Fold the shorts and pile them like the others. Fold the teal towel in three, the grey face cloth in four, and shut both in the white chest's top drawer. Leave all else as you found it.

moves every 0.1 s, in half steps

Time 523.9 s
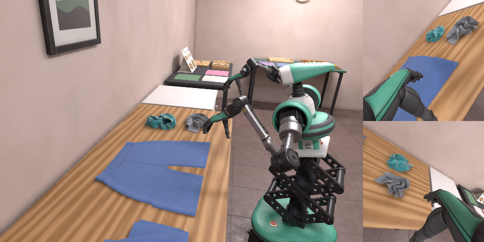C523 R592628681500600500415500553096t515488623i521606624m504606625r487607622l472604602e672604725 L553646559500600501585501447096t515512623i521394624m504394625r487393622l472396602e623655509

hold
E510503
E535509
E569517
E600525
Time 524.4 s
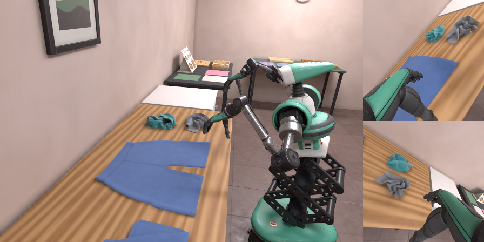C523 R592628681500600500415500553096t515488623i521606624m504606625r487607622l472604602e672604725 L553646559500600501585501447096t515512623i521394624m504394625r487393622l472396602e623655509

E619530
E618530
E598525
E563516
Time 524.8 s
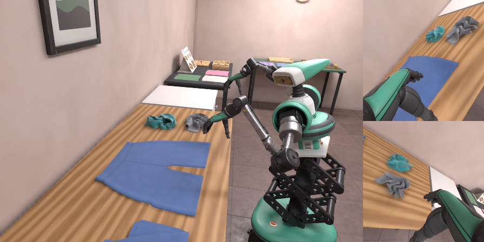C523 R592628681500600500415500553096t515488623i521606624m504606625r487607622l472604602e672604725 L553646559500600501585501447096t515512623i521394624m504394625r487393622l472396602e623655509

hold
hold
hold
hold
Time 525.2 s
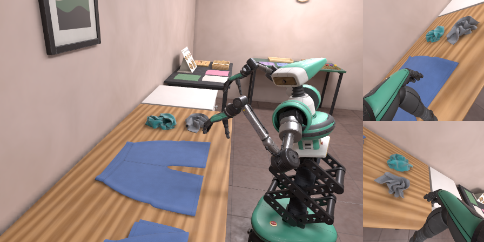C523 R592628681500600500415500553096t515488623i521606624m504606625r487607622l472604602e672604725 L553646559500600501585501447096t515512623i521394624m504394625r487393622l472396602e623655509

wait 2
E498502
E483515
E455538
E419568
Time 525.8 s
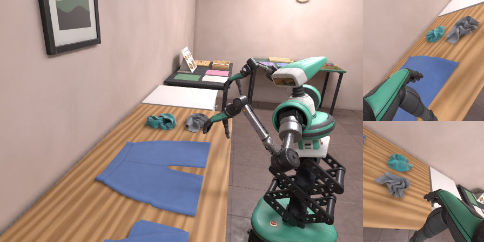C523 R592628681500600500415500553096t515488623i521606624m504606625r487607622l472604602e672604725 L553646559500600501585501447096t515512623i521394624m504394625r487393622l472396602e623655509

E386596
E364614
E357620
E366613
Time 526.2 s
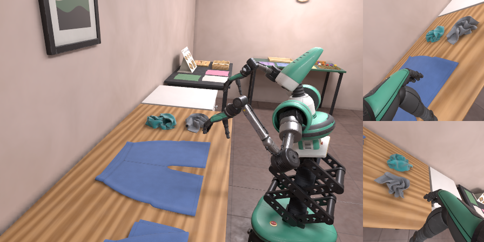C523 R592628681500600500415500553096t515488623i521606624m504606625r487607622l472604602e672604725 L553646559500600501585501447096t515512623i521394624m504394625r487393622l472396602e623655509

E390593
E426562
hold
hold
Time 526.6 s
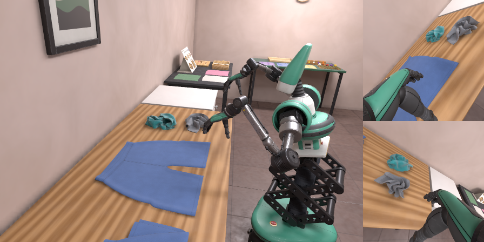C523 R592628681500600500415500553096t515488623i521606624m504606625r487607622l472604602e672604725 L553646559500600501585501447096t515512623i521394624m504394625r487393622l472396602e623655509

hold
hold
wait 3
E505488
E515462
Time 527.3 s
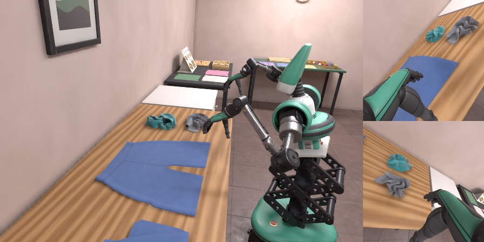C523 R592628681500600500415500553096t515488623i521606624m504606625r487607622l472604602e672604725 L553646559500600501585501447096t515512623i521394624m504394625r487393622l472396602e623655509

E527427
E538396
E544380
E543384
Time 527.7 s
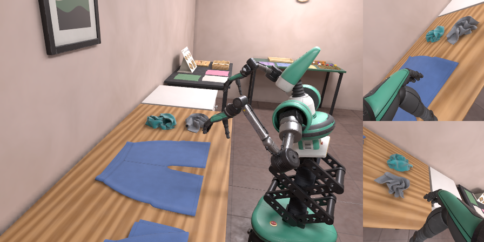C523 R592628681500600500415500553096t515488623i521606624m504606625r487607622l472604602e672604725 L553646559500600501585501447096t515512623i521394624m504394625r487393622l472396602e623655509

E534407
hold
hold
hold
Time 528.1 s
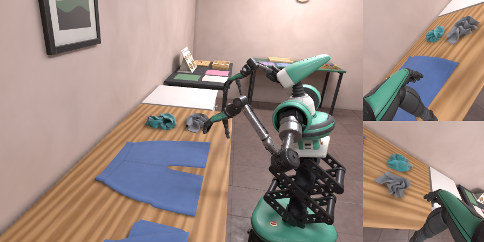C523 R592628681500600500415500553096t515488623i521606624m504606625r487607622l472604602e672604725 L553646559500600501585501447096t515512623i521394624m504394625r487393622l472396602e623655509

hold
hold
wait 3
B501504502
B501511506
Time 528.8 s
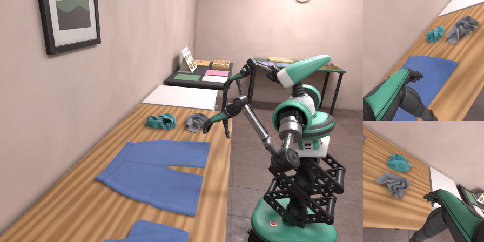C523 R592628681500600500415500553096t515488623i521606624m504606625r487607622l472604602e672604724 L553646558499600501585501447096t515512623i521394624m504394625r487393622l472396602e623655509

B502519511
B503527514
L498502494 B504534518
B505540521
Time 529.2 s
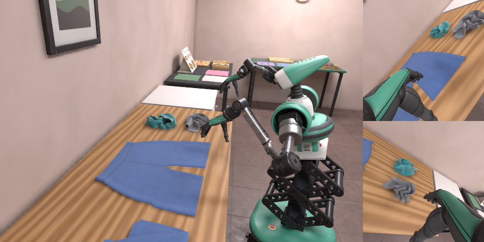C523 R583628669500600500413500550096t515488623i521606624m504606625r487607622l472604602e661604715 L549646545499600501587501450096t515512623i521394624m504394625r487393622l472396602e620655498

B505545525
B505551528
B505557531
B506562533
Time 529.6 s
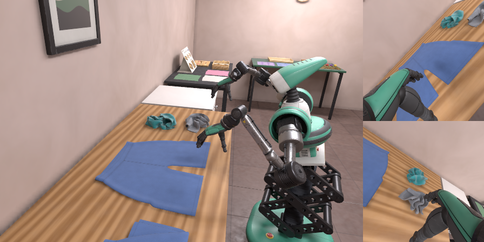C523 R566628644500600500410500543096t515488623i521606624m504606625r487607622l472604602e641604696 L542646518499600500590501457096t515512623i521394624m504394625r487393622l472396602e617655476

B507565535
B507568537
B506570538
B506572539
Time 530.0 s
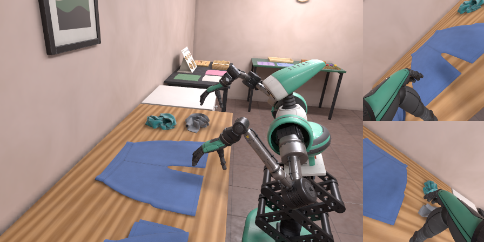C523 R547628608501600500406500534096t515488623i521606624m504606625r487607622l472604602e616604668 L535646480500600500594501466096t515512623i521394624m504394625r487393622l472396602e614655447

B507573540
B507574540
B507573539
B507571538
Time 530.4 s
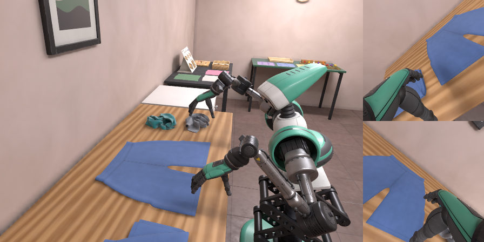C523 R530628567501600500403500523096t515488623i521606624m504606625r487607622l472604602e592604634 L533646438500600501597501477096t515512623i521394624m504394625r487393622l472396602e615655414

B507568537
B506565536
R502498502 B506562534
B505558532
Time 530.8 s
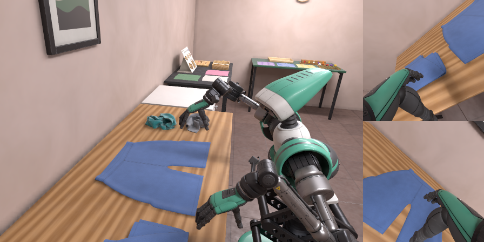C523 R519628528500600500401500513096t515488623i521606624m504606625r487607622l472604602e574604602 L535646401499600501599501487096t515512623i521394624m504394625r487393622l472396602e620655385

B505553528
B505547525
B505540522
B504534519
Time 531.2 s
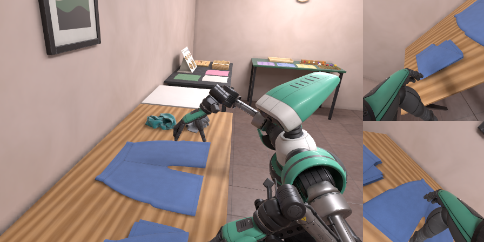C523 R515628502500600501400500506096t515488623i521606624m504606625r487607622l472604602e563604577 L539646376499600501600501493096t515512623i521394624m504394625r487393622l472396602e624655364

B503527515
B502521511
B502513507
hold
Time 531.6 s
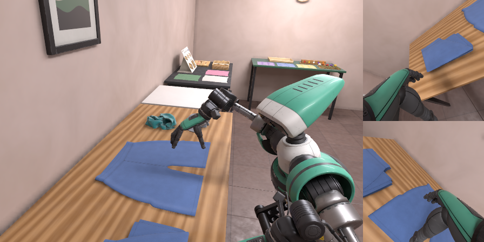C523 R512628486500600501400500502096t515488623i521606624m504606625r487607622l472604602e559604565 L542646361499600501600501498096t515512623i521394624m504394625r487393622l472396602e627655355

hold
hold
hold
hold
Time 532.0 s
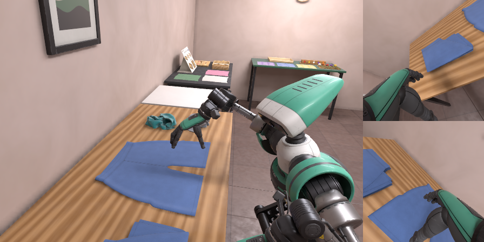C523 R512628487500600500400500502096t515488623i521606624m504606625r487607622l472604602e559604565 L541646362499600500600501498096t515512623i521394624m504394625r487393622l472396602e627655355

hold
hold
hold
hold
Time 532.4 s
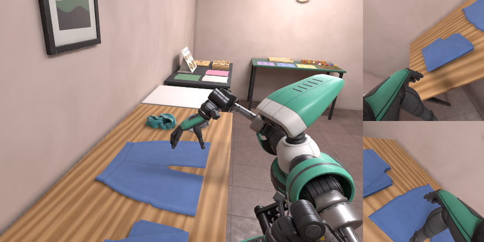C523 R512628486500600500400500502096t515488623i521606624m504606625r487607622l472604602e559604565 L541646361499600500600501498096t515512623i521394624m504394625r487393622l472396602e627655355

B504502501
B512505503
B522509505
B529512506
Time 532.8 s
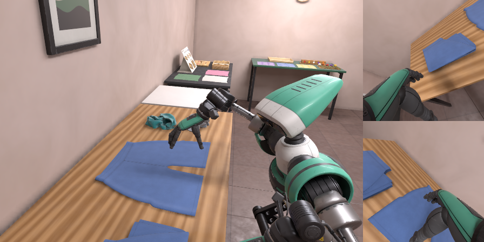C523 R509627484500600500400500501096t515488623i521606624m504606625r487607622l472604602e554604563 L539646359499600500600501498096t515512623i521394624m504394625r487393622l472396602e624655353

B534514507
B536515507
B536515507
B533514507
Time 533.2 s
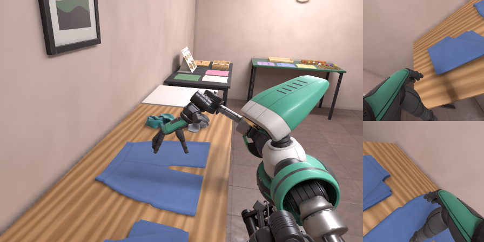C523 R493628475500600500400500499096t515488623i521606624m504606625r487607622l472604602e538604555 L526646351499600500600501500096t515512623i521394624m504394625r487393622l472396602e612655347

B528511506
B520508504
B511505502
hold
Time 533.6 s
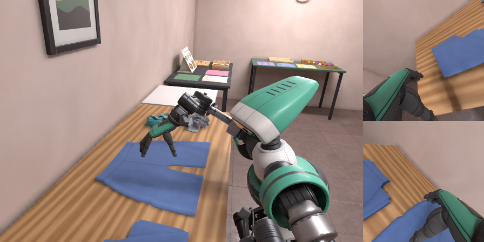C523 R484628470501600500400501498096t515488623i521606624m504606625r487607622l472604602e528604550 L518647346500600501600500502096t515512623i521394624m504394625r487393622l472396602e605655343

hold
hold
hold
hold
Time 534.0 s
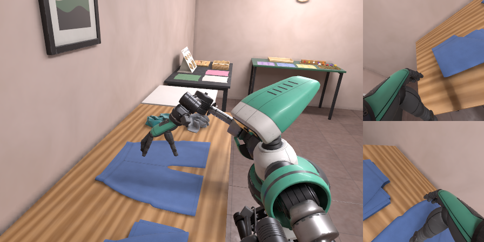C523 R485628470500600500400500498096t515488623i521606624m504606625r487607622l472604602e528604550 L519646346499600500600501502096t515512623i521394624m504394625r487393622l472396602e605655343

hold
hold
hold
R488504513502496501500t500505501i500495501m500494500r500495500l500496502 L494500523500508500500t500495501i500505501m500506500r500506500l500504502
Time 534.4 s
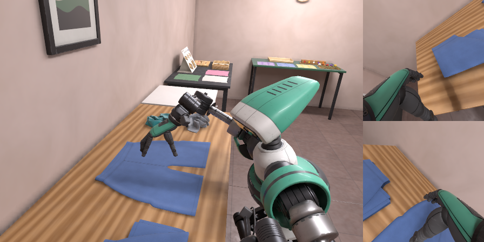C523 R485628470500600500400500498096t515488623i521606624m504606625r487607622l472604602e528604550 L519646346499600500600501502096t515512623i521394624m504394625r487393622l472396602e605655343

R474508526504490501500t500511501i500489501m500489500r500489500l500492504 L488500546500518500500t500489501i500511501m500511500r500511500l500508504
R466510536504488501500t500511501i500488501m500488500r500488500l500493504 L482500561500524500500t500489501i500512501m500512500r500512500l500507504
R465510538504488501500t500512500i500488500m500488500r500488500l500495502 L481500565500524500500t500488500i500512500m500512500r500512500l500505502
R466510536503486503500t500505500i500498500m500498500r500494500l501494502 L483502566500524500500t500497500i500500499m500501500r500506500l500506503
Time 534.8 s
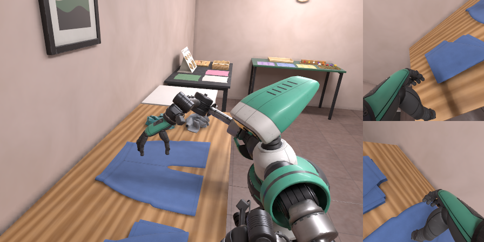C523 R479630476500600503400500491076t515501624i521591626m504593625r488593622l472596606e529607555 L516646357500600500599500487076t515499624i521409626m504407625r488407622l472404606e603653342

R466512536504486501500t500511500i500496500m500498500r500494500l501493503 L485502566500526500500t500489500i500505500m500503500r500506500l500507503
R466514536504486501500t500503500i500499500m500498500r500498500l500494502 L484502568500528500500t500497500i500502500m500502500r500502500l500507502
R463514538504486501500t500503500i500496500m500495500r500496500 L482502570502528501500t500496500i500506500m500505500r500504500
R463516538503484503500i500496500m500495500 L483504572502528501500m500505500
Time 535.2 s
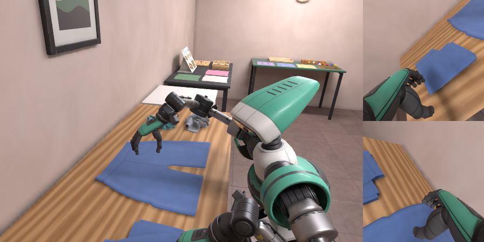C523 R472632483499600506402500481066t515508624i521588626m504589625r488588622l472588609e530611560 L513647370500600500595500469066t515493624i521413625m504411625r488412622l472412609e599649340

R461516537503484503500t500509500i500496500m500498500r500498500 L485506573500528500500t500488499i500506500m500503499
R462518535505484503500t501523497i500490499m500495499 L485506573500530500500t500499500i500501500m500502500
R462518535506484502500t500498500i500500499m500499500e507512514 L485506573502530501500
R460520535506484502500i500503500e507512514 L487506573502530501500i500498500
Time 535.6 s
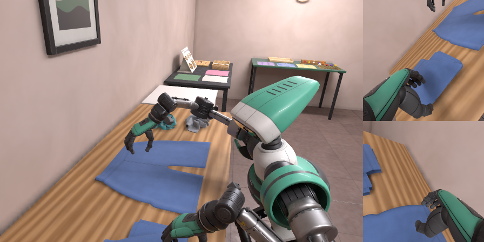C523 R464636491496600509405499470046t516521624i521580625m504584625r488586622l472588609e532615563 L509648385500600500587500450059t515489624i521416625m504414625r488414622l472412609e594642339

R460520533504484501500e505512512 L488508576502532501500
R461524531504484501500t500495500 L490510576500532500500t500501500
R461520529505484503500 L490508576499532502500
R462524525505482503500 L493510575501532502500
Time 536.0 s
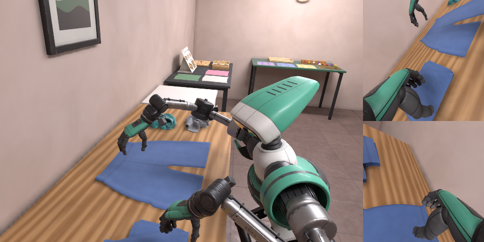C523 R455641498494599512409500459062t515508624i521586625m504586625r488586622l472588609e532618565 L507650400500600499574499432061t515491624i521415625m504414625r488414622l472412609e588631338

R461524523505482503500 L495508573502532501500
R462524519504482501500 L498510572502532501500
R461524516504484501500 L498510572500534500500e455448513
R461526515503484503500 L500512570502534501500
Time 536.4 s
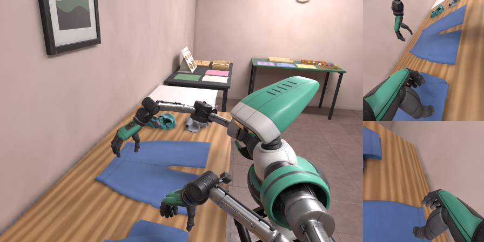C523 R447646502492599514415500448062t515508624i521586625m504586625r488586622l472588609e531621564 L507652415500600499557500417061t515491624i521415625m504414625r488414622l472412609e580620340

R463528515503482503500 L500512570502532501500
R465528514503482503500 L501514568502530501500
R466526512501482502500 L503516567500532500500
R466528512501482502500 L504518565500532500500
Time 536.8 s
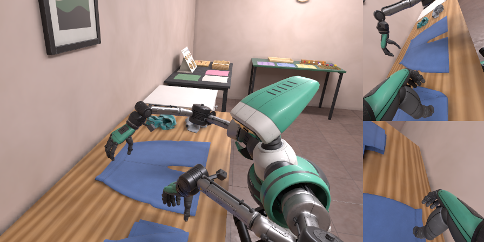C523 R440651505488598515422500438062t515508624i521586625m504586625r488586622l472588609e529624562 L507655429500600499537499407061t515491624i521415625m504414625r488414622l472412609e570611345

R466530512501484502500 L504520565502530501500
R468530510501484502500 L502522563502530501500
R469530508501484502500 L505522559502530501500
R471530509501484502500 L506522557502528501500
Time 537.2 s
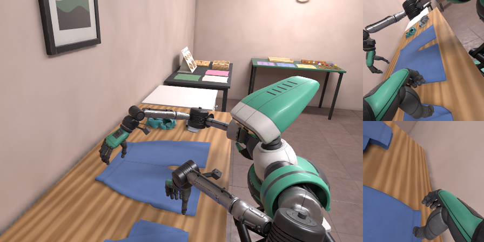C523 R433658507486598514430500429062t515508624i521586625m504586625r488586622l472588609e527627559 L508660442500600500516500401061t515491624i521415625m504414625r488414622l472412609e559605351

R473530507501484502500 L506524555502528501500
R473528507501486502500 L504524555500526500500
R475528508501486502500e489508480 L505524553500526500500
R475530508501486502500e491508481 L508524550500526500500
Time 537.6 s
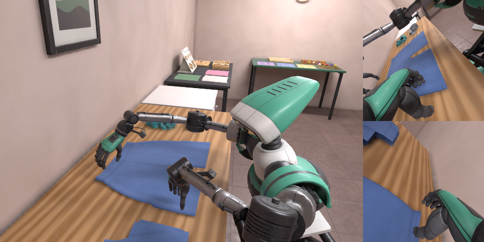C523 R428664508483598514437500422062t515508624i521586625m504586625r488586622l472588609e524630555 L508665453500600500497500400061t515491624i521415625m504414625r488414622l472412609e549604359

R478528507501486502500 L509524546502524501500
R480528505501486502500 L509522544502522501500
R481524503501488502500 L508520539502522501500
R489516503 L505512526500514500500
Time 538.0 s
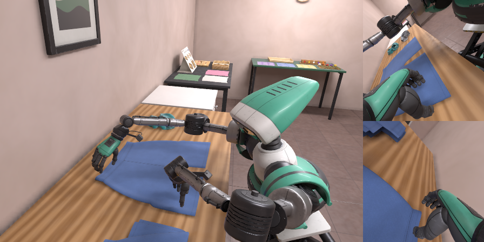C523 R423670510480597513445500416062t515508624i521586625m504586625r488586622l472588609e522632550 L510669462500600500480500402061t515491624i521415625m504414625r488414622l472412609e541605366

hold
hold
hold
hold
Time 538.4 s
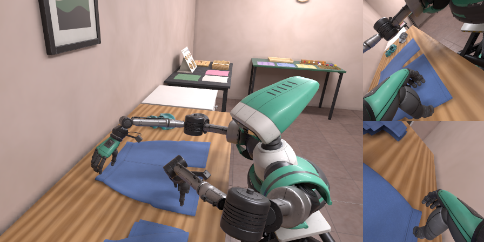C523 R423670510480597513446500416062t515508624i521586625m504586625r488586622l472588609e522633550 L510670463500600500478500402061t515491624i521415625m504414625r488414622l472412609e540605368

R503512505 L503512505
R506524510 L506524510
R509530515 L507532512
R509530515 L507530514
